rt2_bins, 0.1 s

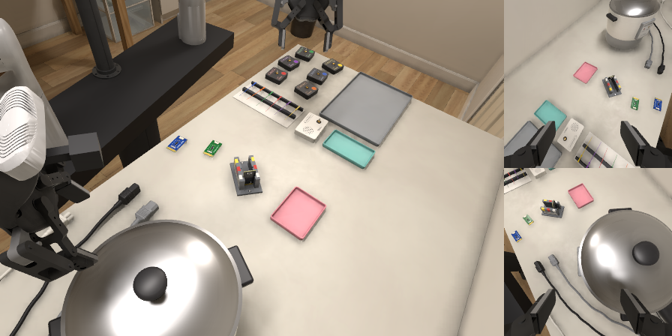R 470 -523 248, 22 27 -94, 75 -66 -2, 85. L 558 16 256, 29 -53 -80, -91 -40 -6, 85. Camera 706 -611 603, -21 59 -78, 89 44 10

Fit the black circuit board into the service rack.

0 128 128 128 128 128 128 0 128 121 122 126 124 135 0
